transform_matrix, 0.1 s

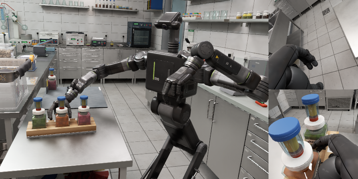R 584 -267 81, 31 64 -70, 90 -43 0, 83, tips 15 -3 124, 24 95 126, 6 95 125, -10 40 66, -21 39 60. L 404 340 303, 0 0 -100, -97 24 0, 37, tips 15 -21 125, 24 -73 125, 7 -73 125, -10 -40 66, -21 -39 59. Base. Camera 1136 883 585, -67 -70 -26, -73 68 5
right matrix: 0.302 0.903 0.307 0.584 0.635 -0.431 0.642 -0.267 0.712 0.001 -0.703 0.081; gripper: 0.083; thumb: 0.015 -0.003 0.124; index: 0.024 0.095 0.126; middle: 0.006 0.095 0.125; ring: -0.010 0.040 0.066; little: -0.021 0.039 0.060
left matrix: -0.242 -0.970 0.004 0.404 -0.970 0.242 0.004 0.340 -0.005 -0.003 -1.000 0.303; gripper: 0.037; thumb: 0.015 -0.021 0.125; index: 0.024 -0.073 0.125; middle: 0.007 -0.073 0.125; ring: -0.010 -0.040 0.066; little: -0.021 -0.039 0.059
base: 0.000 0.000 0.000

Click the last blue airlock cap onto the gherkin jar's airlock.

right matrix: 0.303 0.902 0.306 0.584 0.634 -0.431 0.642 -0.267 0.711 0.000 -0.703 0.081; gripper: 0.081; thumb: 0.016 -0.001 0.124; index: 0.024 0.095 0.125; ring: -0.010 0.040 0.065
left matrix: -0.242 -0.970 0.005 0.404 -0.970 0.242 0.005 0.340 -0.006 -0.003 -1.000 0.303; thumb: 0.016 -0.021 0.125
